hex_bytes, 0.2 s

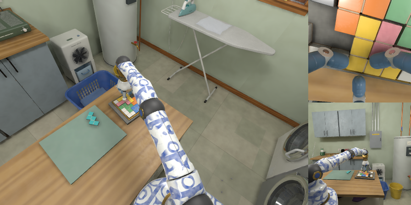R -101 770 632, 0 100 1, -88 1 -48, 29, tips 0 -23 133, 20 11 133, -19 10 133. Base. Camera 805, 8 79 61, 100 -9 0

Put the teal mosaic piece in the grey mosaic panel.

8048107C3800800800AEB80079A80D86083A7FF79F843801800800800
